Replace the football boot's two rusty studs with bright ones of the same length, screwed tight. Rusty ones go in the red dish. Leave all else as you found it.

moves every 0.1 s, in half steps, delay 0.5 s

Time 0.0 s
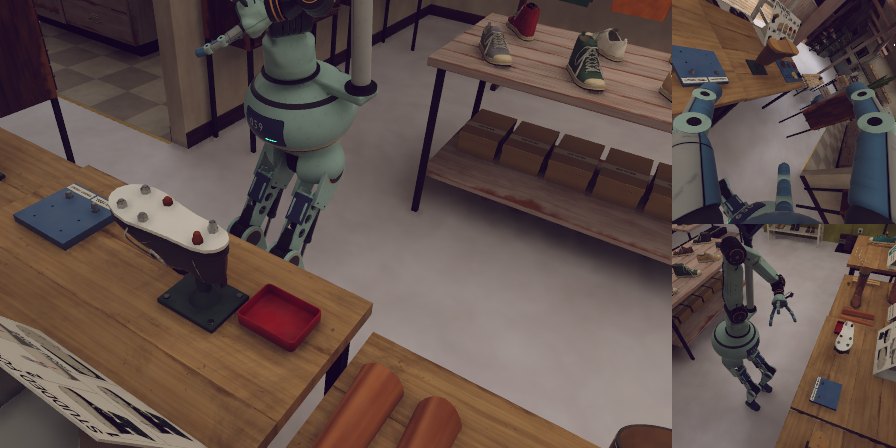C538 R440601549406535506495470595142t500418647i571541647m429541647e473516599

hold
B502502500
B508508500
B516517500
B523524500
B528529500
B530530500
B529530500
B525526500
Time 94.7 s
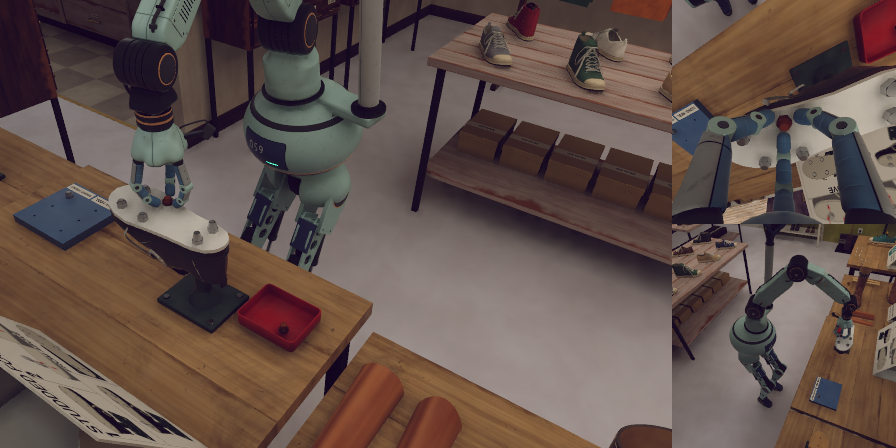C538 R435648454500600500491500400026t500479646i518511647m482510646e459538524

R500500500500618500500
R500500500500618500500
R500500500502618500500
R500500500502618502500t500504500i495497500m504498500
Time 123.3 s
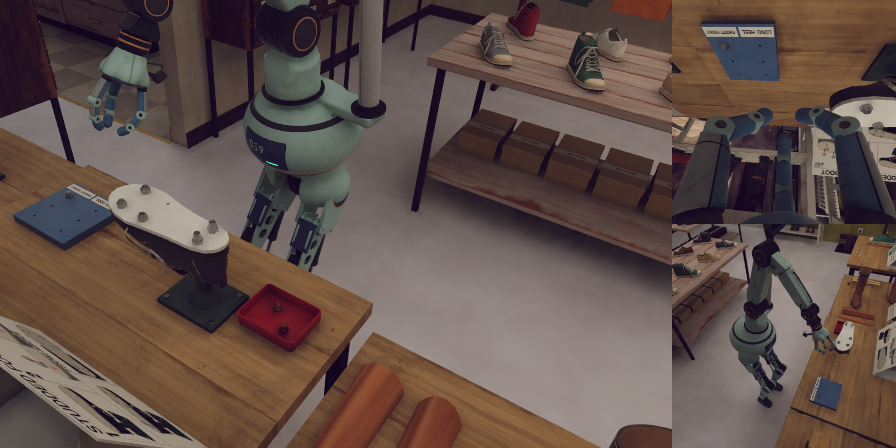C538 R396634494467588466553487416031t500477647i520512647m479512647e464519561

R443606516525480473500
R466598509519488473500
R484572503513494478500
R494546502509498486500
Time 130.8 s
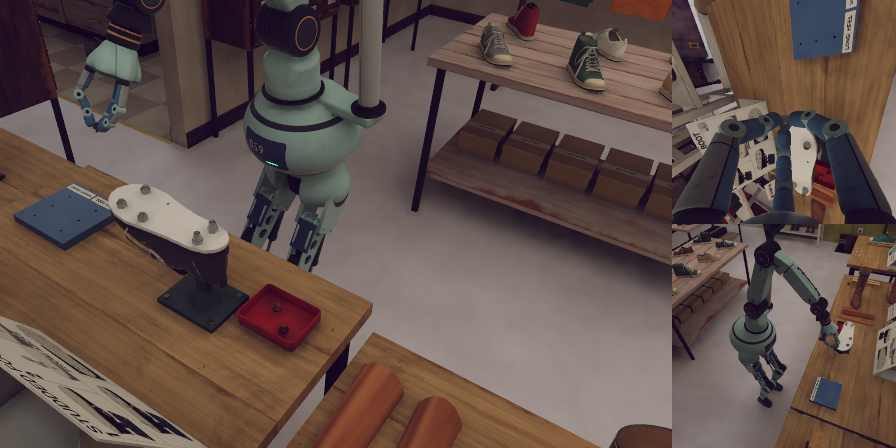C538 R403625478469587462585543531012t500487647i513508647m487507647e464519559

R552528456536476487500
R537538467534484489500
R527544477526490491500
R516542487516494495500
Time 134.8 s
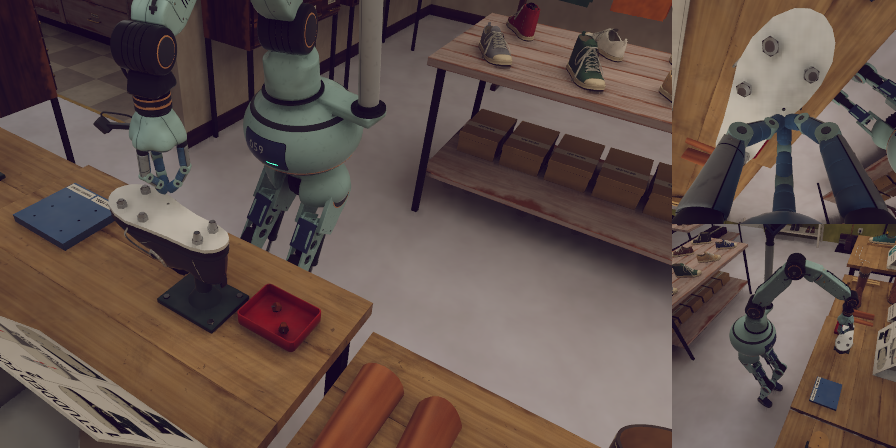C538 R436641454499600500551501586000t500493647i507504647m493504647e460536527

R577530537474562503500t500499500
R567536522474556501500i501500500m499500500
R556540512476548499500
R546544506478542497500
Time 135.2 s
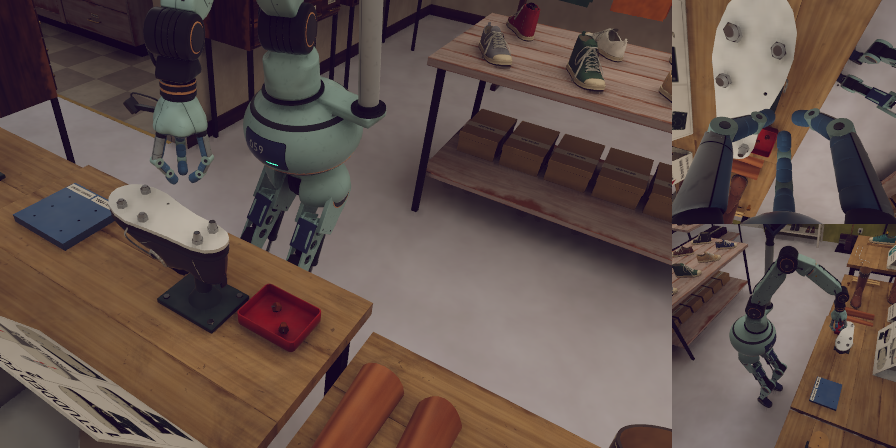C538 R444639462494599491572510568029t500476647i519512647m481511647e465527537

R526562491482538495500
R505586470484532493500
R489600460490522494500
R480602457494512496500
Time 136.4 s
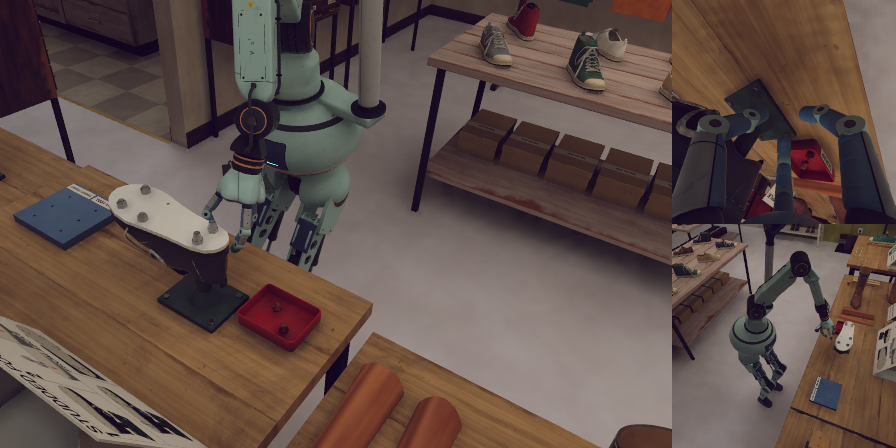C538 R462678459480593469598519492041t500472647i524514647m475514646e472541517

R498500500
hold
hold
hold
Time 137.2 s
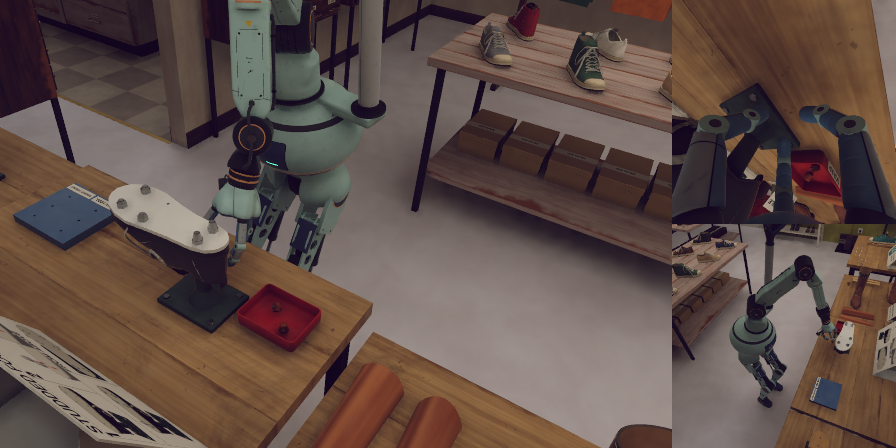C538 R461683457479593469598519492041t500472647i524514647m475514646e471546513

hold
hold
hold
hold
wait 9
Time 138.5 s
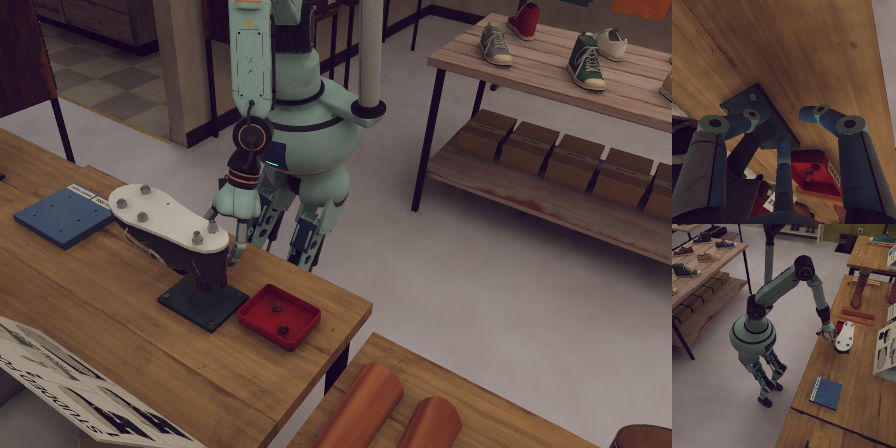C538 R461683457479593469598519492041t500472647i524514647m475514646e471546513

hold
hold
hold
hold
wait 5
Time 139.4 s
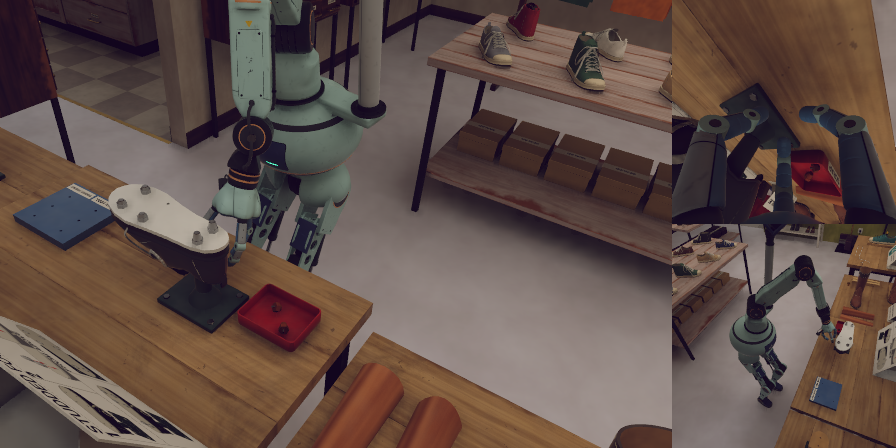C538 R461683457479593469598519492041t500472647i524514647m475514646e471546513

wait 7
R502490504
R502480510
R499464526502500498500
R492452542504500494500
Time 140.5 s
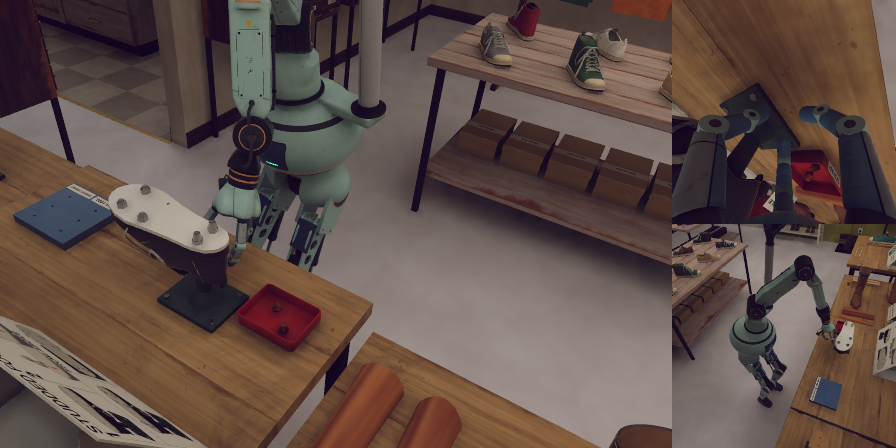C538 R461683457479593469598519492041t500472647i524514647m475514646e471546513

R482446555508500492500
R472446567512500490500
R467452573512500490500
R463456575512500488500
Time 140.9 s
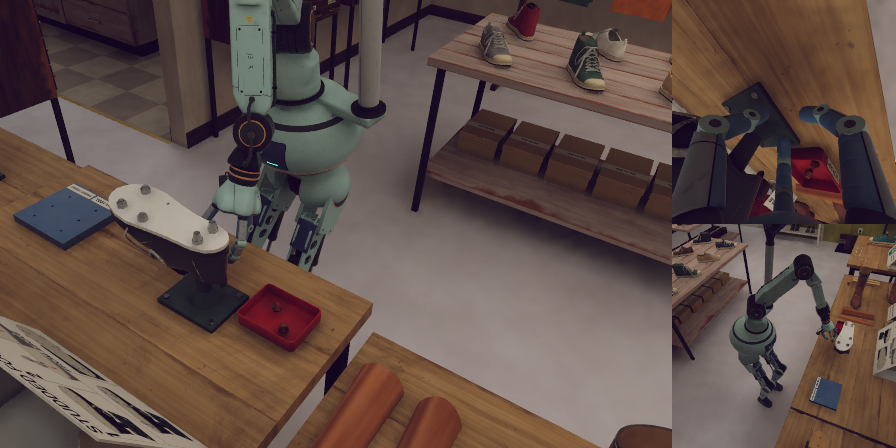C538 R461681458479593468598519492041t500472647i524514647m475514646e472544515

R463462573512500488500
R468468563512500488500
R474476549510500492500
R481484533506498494500
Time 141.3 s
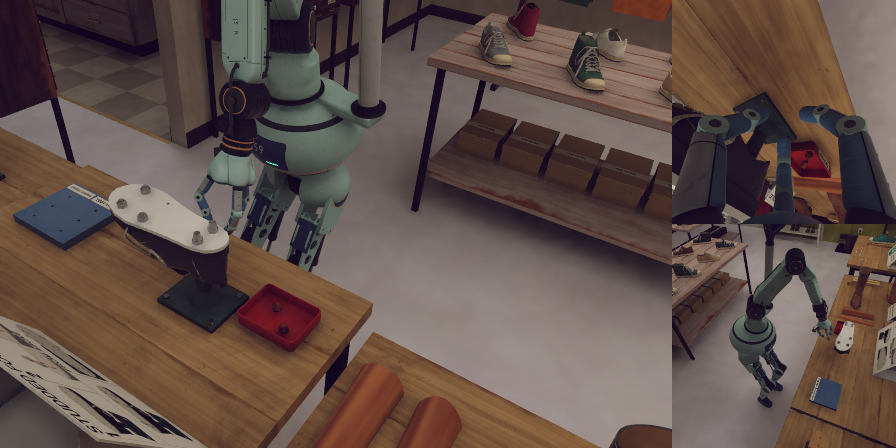C538 R458670469484595473599515493041t500472647i524514647m475514646e469533527

R489492520504498496500
hold
hold
hold
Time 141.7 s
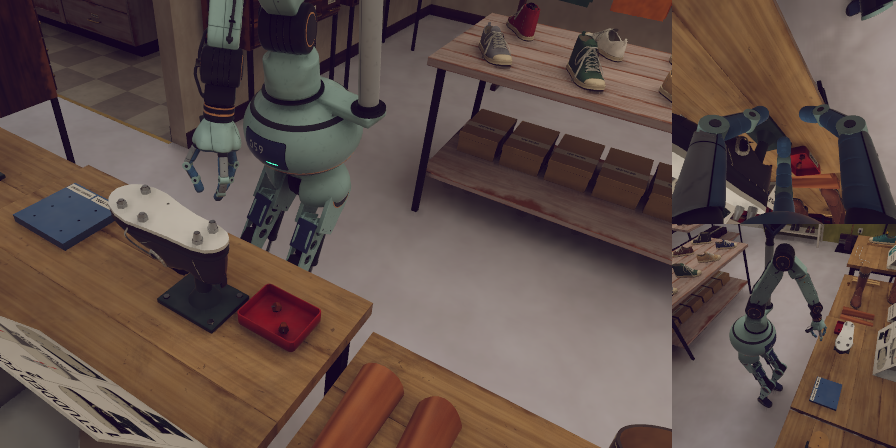C538 R450661484491598480599508493041t500472647i524514647m475514646e466525541

hold
hold
hold
hold
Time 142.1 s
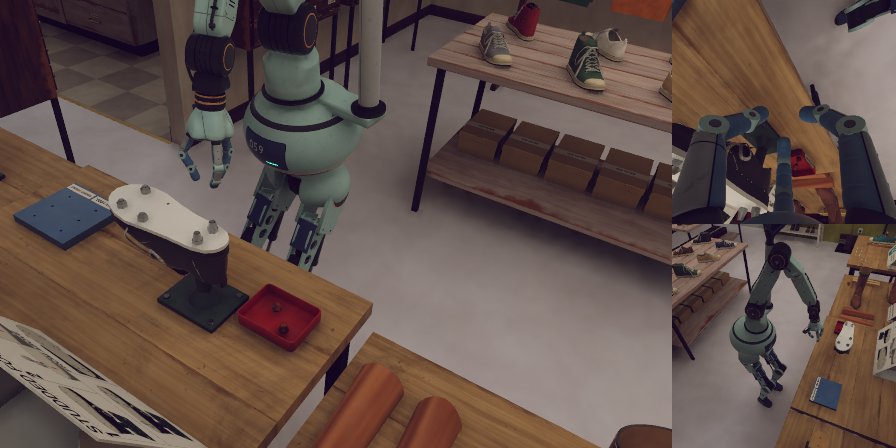C538 R448659489494598483600505494041t500472647i524514647m475514646e465524545

R510498496500510498500
R522498491498524496500
R543496484498542492500
R561494478497558486500
R579494473497574482500
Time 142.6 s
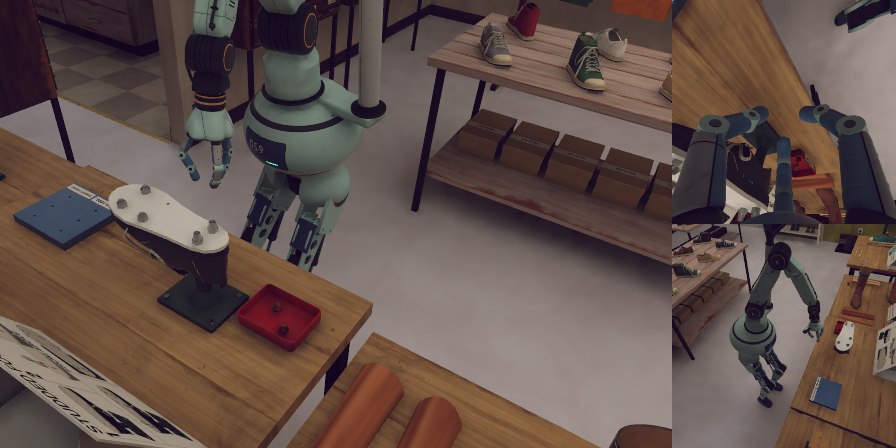C538 R448659489494598483600505494041t500472647i524514647m475514646e465524545

R591494469497586480500
R595494469497590480500
R599494470497594478500
R599494472499592478500
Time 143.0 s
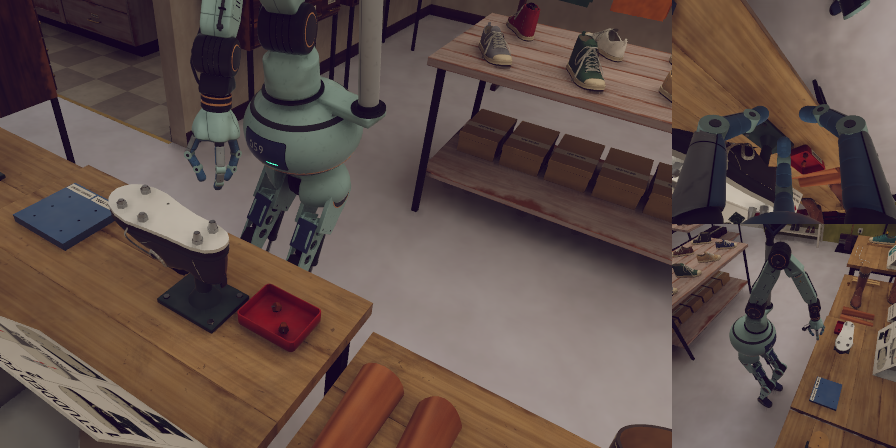C538 R452658487495598483597501477041t500472647i525514647m475514646e467524545

R599494472499592478500
R601496474499592476500
R599498476499590476500
R591498477501582478500
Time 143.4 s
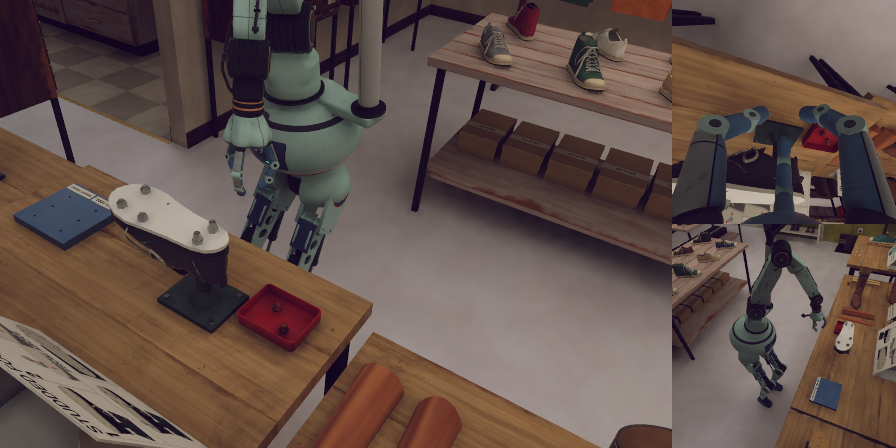C538 R471657480498598482566488426041t500472647i525514647m475514646e473524542

R579498483501568482500
R556498488501550486500
R536500493500532490500
R516500497500514494500
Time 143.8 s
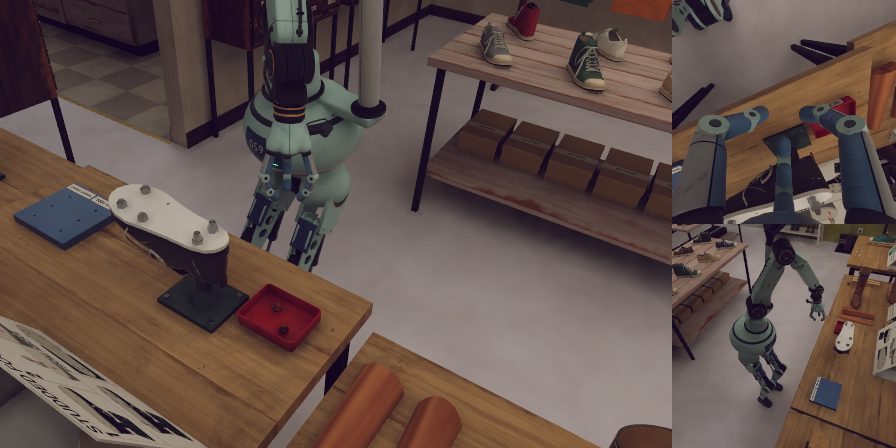C538 R493656474501598482501482402041t500472647i525514647m475514646e480525538

R504500498
hold
R500500500500500500500
hold
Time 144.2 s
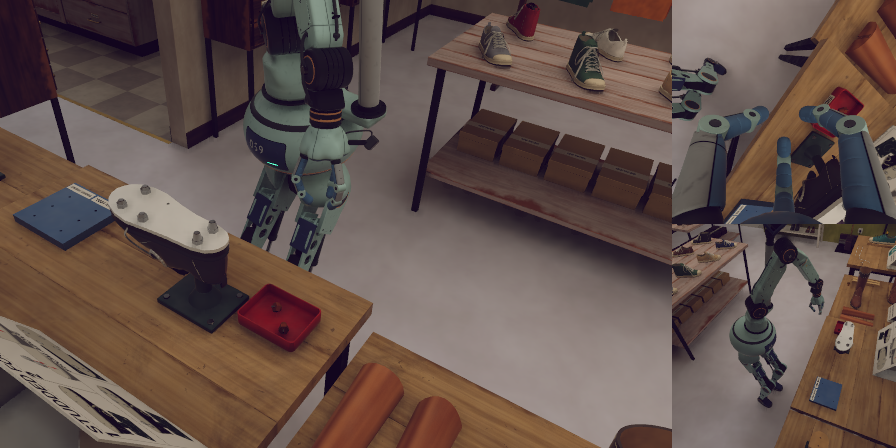C538 R509655470504598481451485414041t500472647i525514647m475514646e486527535

hold
hold
hold
hold
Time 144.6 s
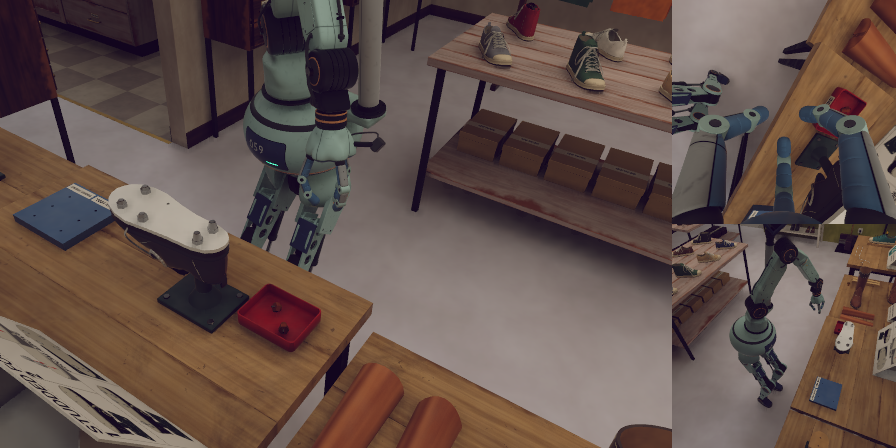C538 R512655469505598480445486418041t500472647i525514647m475514646e487528534

hold
hold
hold
hold
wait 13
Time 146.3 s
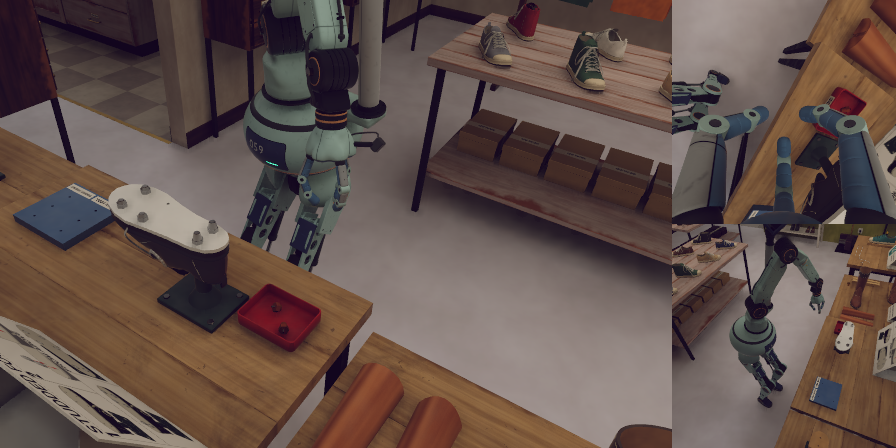C538 R512655469505598480445486418041t500472647i525514647m475514646e487528534

hold
hold
hold
hold
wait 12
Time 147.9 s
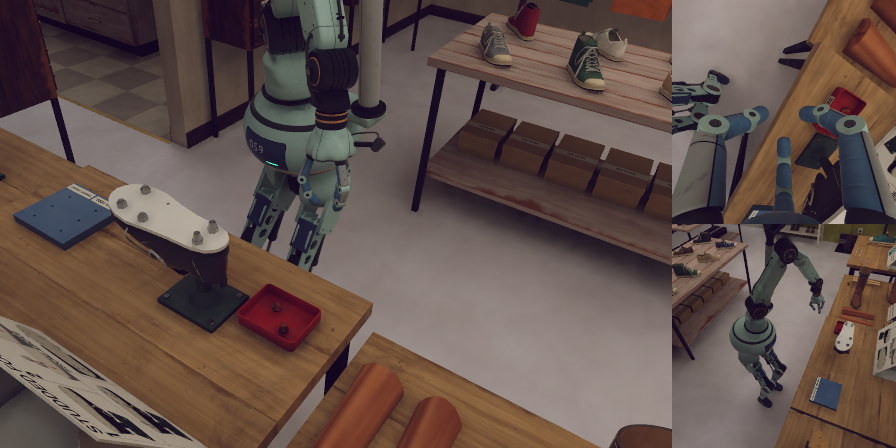C538 R512655469505598480445486418041t500472647i525514647m475514646e487528534

hold
hold
hold
hold
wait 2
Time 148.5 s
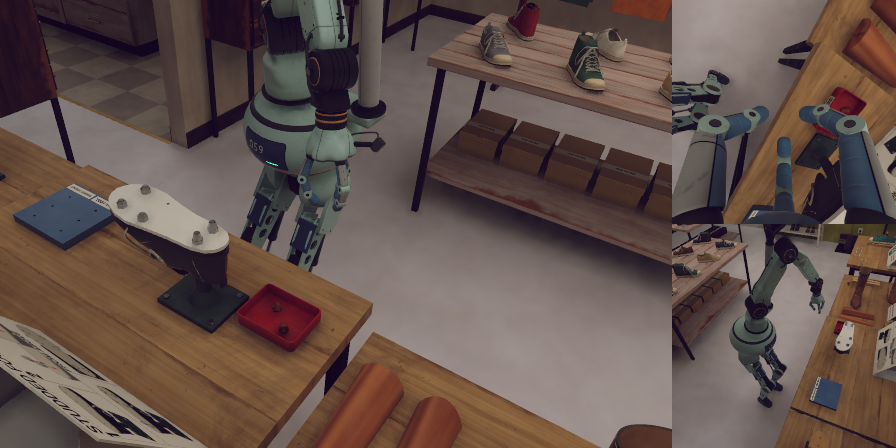C538 R512655469505598480445486418041t500472647i525514647m475514646e487528534

hold
hold
hold
hold
hold
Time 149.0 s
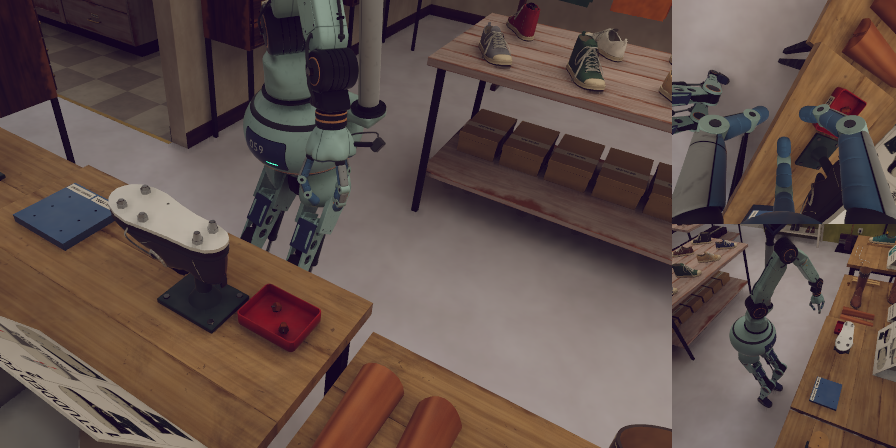C538 R512655469505598480445486418041t500472647i525514647m475514646e487528534

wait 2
B499498500
B495491500
B490483500
B488479500
B489481500
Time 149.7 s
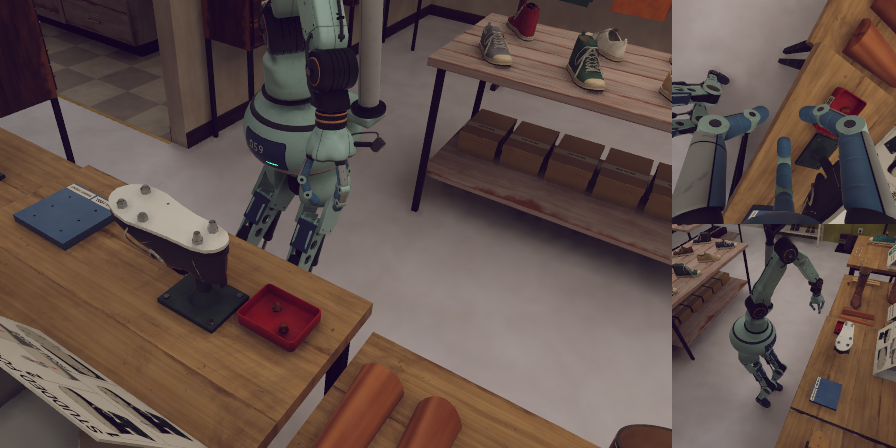C538 R512655469505598480445486418041t500472647i525514647m475514646e487528534

B494489500
B495497500
B487502500
B473503500
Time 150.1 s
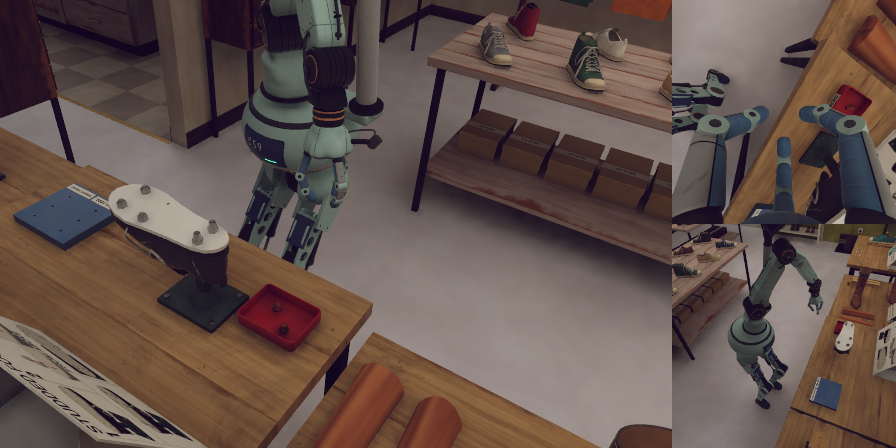C538 R510655474505598481445486418041t500472647i525514647m475514646e485528538

B460502500
B449502500
B442502500
B438503499
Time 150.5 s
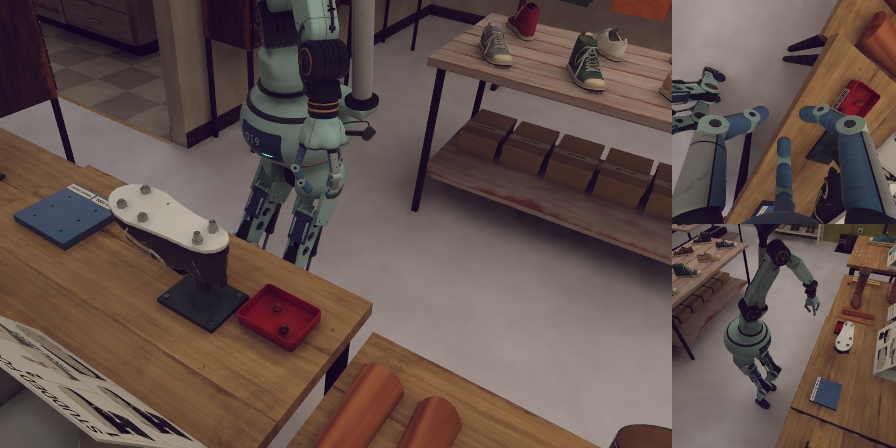C538 R508655479505598481445486418041t500472647i525514647m475514646e483527545

B439503499
B442502500
B447502500
B457502500
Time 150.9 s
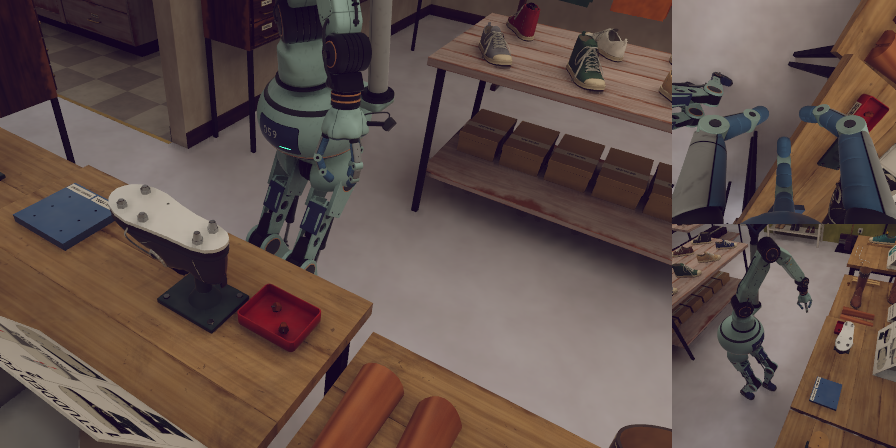C538 R521655493505598481445486418041t500472647i525514647m475514646e494528556

B468501500
B480501500
hold
hold
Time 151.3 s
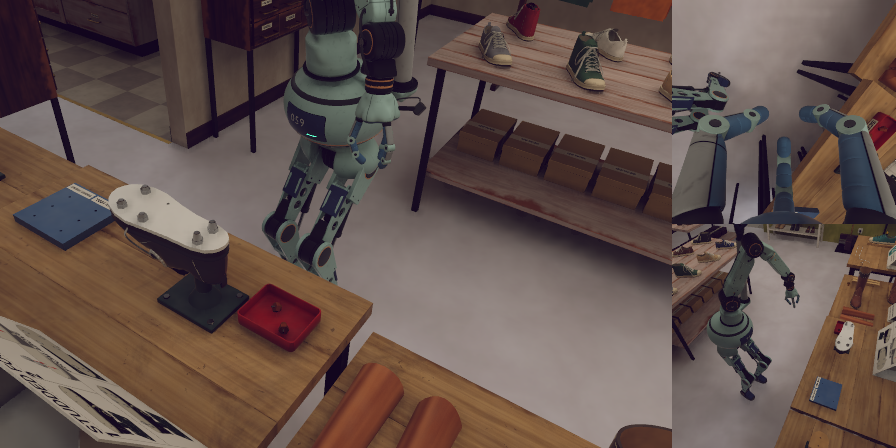C538 R538655513505598480445486418041t500472647i525514647m475514646e511528576

hold
hold
hold
hold
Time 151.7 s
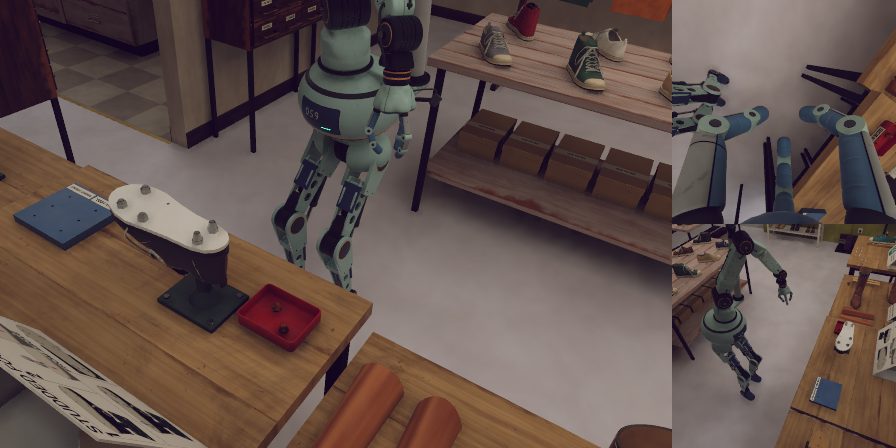C538 R547655523505598480445486418041t500472647i525514647m475514646e521528587

hold
hold
hold
hold
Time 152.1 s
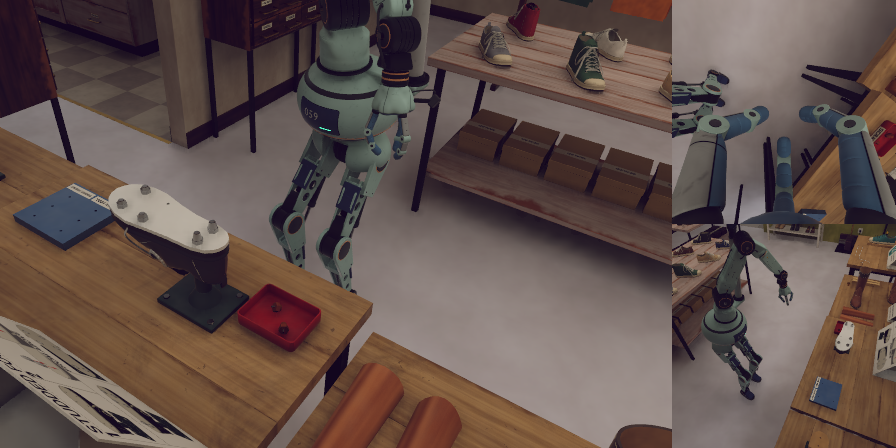C538 R546655522505598480445486418041t500472647i525514647m475514646e521527587

hold
hold
hold
hold
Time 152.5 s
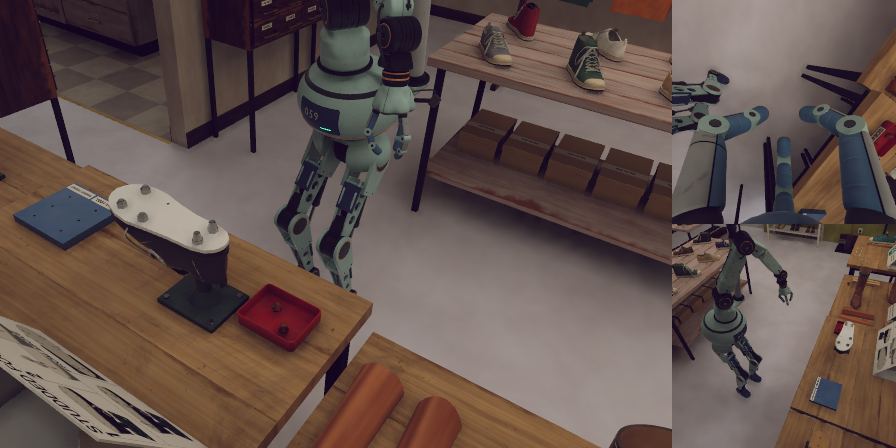C538 R546655522505598480445486418041t500472647i525514647m475514646e521528587

hold
hold
hold
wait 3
R506500494500492502500t500489500i509505500m491505500
